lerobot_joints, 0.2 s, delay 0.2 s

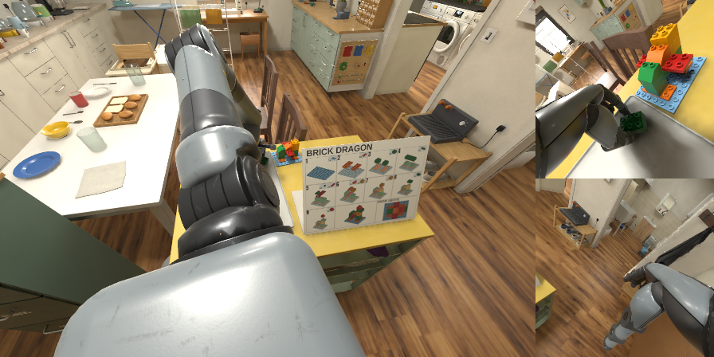R joints 86 42 -40 80 -122 99 -135, 617 -34 1320, 0 0 -100, 100 0 0, 96, tips 17 -13 122, 29 106 123, 6 107 125, -18 107 121. L joints 28 110 -93 82 -125 10 -84, 264 721 885, 0 0 -100, -47 -89 0, 12, tips 14 -27 123, 25 -67 125, 6 -44 72, -13 -40 63. Torso joints 760. Base. Head 71 49. Camera 76 74 1512, 21 62 -75, 95 -33 0
{"right_j1.pos": 85.9, "right_j2.pos": 42.0, "right_j3.pos": -39.9, "right_j4.pos": 80.5, "right_j5.pos": -122.4, "right_j6.pos": 98.7, "right_j7.pos": -135.3, "right_grip.pos": 100, "right_thumb_x.pos": 16.9, "right_thumb_y.pos": -12.7, "right_thumb_z.pos": 121.9, "right_index_x.pos": 29.1, "right_index_y.pos": 106.0, "right_index_z.pos": 123.5, "right_middle_x.pos": 5.6, "right_middle_y.pos": 107.0, "right_middle_z.pos": 124.6, "right_ring_x.pos": -18.0, "right_ring_y.pos": 106.8, "right_ring_z.pos": 121.1, "left_j1.pos": 28.4, "left_j2.pos": 109.5, "left_j3.pos": -93.0, "left_j4.pos": 82.3, "left_j5.pos": -125.5, "left_j6.pos": 9.8, "left_j7.pos": -83.9, "left_grip.pos": 13, "left_thumb_x.pos": 14.2, "left_thumb_y.pos": -26.7, "left_thumb_z.pos": 123.1, "left_index_x.pos": 25.3, "left_index_y.pos": -66.9, "left_index_z.pos": 124.6, "left_middle_x.pos": 5.6, "left_middle_y.pos": -43.7, "left_middle_z.pos": 71.6, "left_ring_x.pos": -13.2, "left_ring_y.pos": -40.5, "left_ring_z.pos": 63.3, "t1.pos": 760.1, "forward.pos": 0.0, "left.pos": 0.0, "turn_left.pos": 0.0, "pan.pos": 70.9, "tilt.pos": 48.9}

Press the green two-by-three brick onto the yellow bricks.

{"right_j1.pos": 85.9, "right_j2.pos": 42.0, "right_j3.pos": -39.9, "right_j4.pos": 80.4, "right_j5.pos": -122.4, "right_j6.pos": 98.6, "right_j7.pos": -135.3, "right_grip.pos": 100, "right_thumb_x.pos": 16.8, "right_thumb_y.pos": -12.7, "right_thumb_z.pos": 121.9, "right_index_x.pos": 29.1, "right_index_y.pos": 105.9, "right_index_z.pos": 123.5, "right_middle_x.pos": 5.6, "right_middle_y.pos": 107.0, "right_middle_z.pos": 124.6, "right_ring_x.pos": -18.0, "right_ring_y.pos": 106.8, "right_ring_z.pos": 121.1, "left_j1.pos": 30.0, "left_j2.pos": 114.8, "left_j3.pos": -91.6, "left_j4.pos": 85.1, "left_j5.pos": -108.2, "left_j6.pos": 14.4, "left_j7.pos": -98.4, "left_grip.pos": 0, "left_thumb_x.pos": 20.8, "left_thumb_y.pos": -55.2, "left_thumb_z.pos": 113.3, "left_index_x.pos": 23.3, "left_index_y.pos": -39.9, "left_index_z.pos": 113.6, "left_middle_x.pos": 5.6, "left_middle_y.pos": -43.8, "left_middle_z.pos": 67.6, "left_ring_x.pos": -13.2, "left_ring_y.pos": -40.5, "left_ring_z.pos": 59.4, "t1.pos": 760.2, "forward.pos": 0.0, "left.pos": 0.0, "turn_left.pos": 0.0, "pan.pos": 70.9, "tilt.pos": 48.9}
